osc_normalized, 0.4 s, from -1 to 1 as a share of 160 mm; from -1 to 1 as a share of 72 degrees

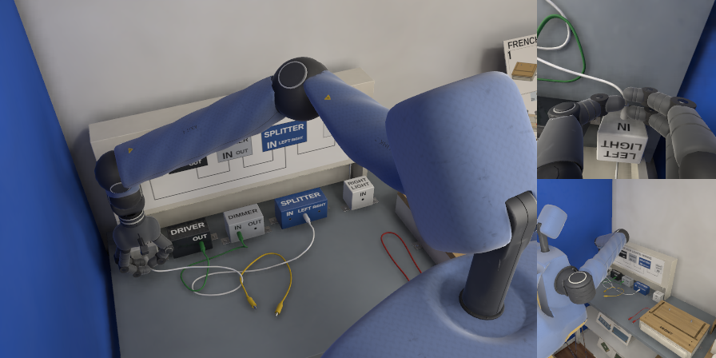R 801 286 32, 4 0 -100, 2 100 0, 0, tips 0 -14 159, 15 5 161, -15 11 160. Base. Camera -168 310 1030, 73 -28 -63, -40 -91 -6

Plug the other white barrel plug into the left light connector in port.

[-0.031, 0.002, 0.000, 0.000, 0.000, 0.000, 1.00, 0.000, 0.013, -0.005, 0.000, 0.000, 0.000, 0.000, 0.000, 0.000, 0.002, 0.001, 0.000]
